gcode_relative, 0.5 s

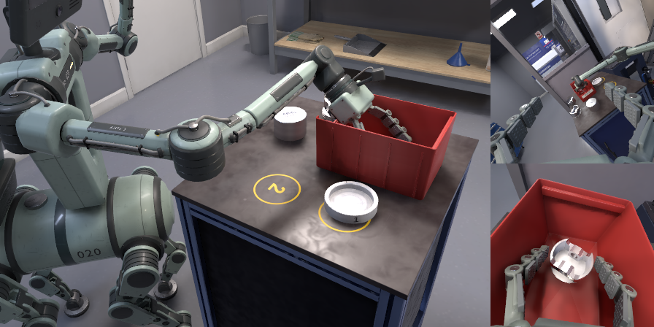R 790 -301 48, 54 -55 -64, -71 -70 0, 91. L 408 159 344, 55 -83 -7, -78 -48 -39, 116. Camera 396 -961 561, 10 80 -59, 98 -17 -7

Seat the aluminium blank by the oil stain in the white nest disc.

T1 G91 G1 X-32.6 Y33.5 Z80.7 A0.0 B-0.2 C1.8 S91.0
